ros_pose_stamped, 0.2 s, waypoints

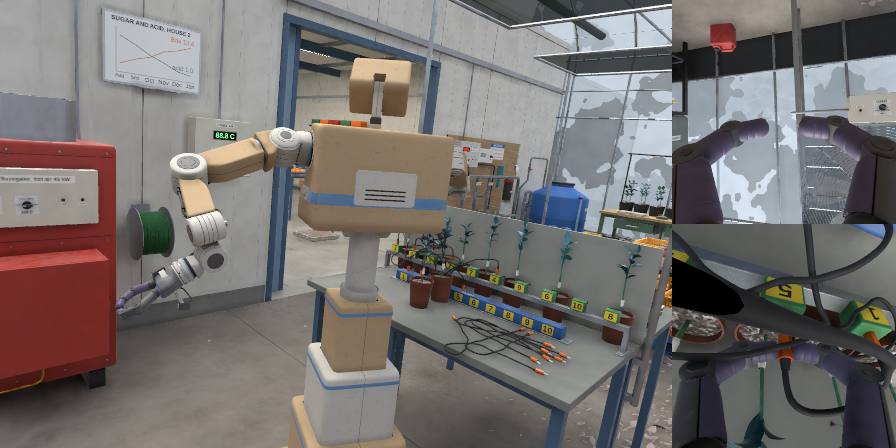R 514 -561 169, 30 -33 -89, 77 64 2, 7, tips 0 -11 130, 0 12 132. L -275 680 212, -18 84 -51, -98 -21 0, 25, tips 0 21 130, 0 -20 131. Base. Camera -1285 517 625, 94 -30 -18, -29 -95 9
right_pose: {position: {x: 0.5144, y: -0.5611, z: 0.1686}, orientation: {x: 0.416, y: 0.880, z: -0.090, w: 0.211}}
right_gripper: {position: 0.0068}
right_thumb: {thumb_x: 0.0000, thumb_y: -0.0112, thumb_z: 0.1302}
right_index: {index_x: 0.0000, index_y: 0.0122, index_z: 0.1315}
left_pose: {position: {x: -0.2745, y: 0.6802, z: 0.2118}, orientation: {x: -0.674, y: 0.546, z: 0.388, w: 0.311}}
left_gripper: {position: 0.0248}
left_thumb: {thumb_x: 0.0000, thumb_y: 0.0210, thumb_z: 0.1304}
left_index: {index_x: 0.0000, index_y: -0.0204, index_z: 0.1306}
base: {forward: 0.0000, left: 0.0000, turn_left: 0.000}

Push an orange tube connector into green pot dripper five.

right_pose: {position: {x: 0.5131, y: -0.5591, z: 0.1664}, orientation: {x: 0.417, y: 0.880, z: -0.090, w: 0.211}}
right_gripper: {position: 0.0000}
right_thumb: {thumb_x: 0.0000, thumb_y: 0.0010, thumb_z: 0.1221}
right_index: {index_x: 0.0000, index_y: -0.0077, index_z: 0.1194}
left_pose: {position: {x: -0.2747, y: 0.6799, z: 0.2120}, orientation: {x: -0.675, y: 0.546, z: 0.388, w: 0.311}}
left_gripper: {position: 0.0252}
left_thumb: {thumb_x: 0.0000, thumb_y: 0.0211, thumb_z: 0.1306}
left_index: {index_x: 0.0000, index_y: -0.0211, index_z: 0.1305}
base: {forward: 0.0000, left: 0.0000, turn_left: 0.001}
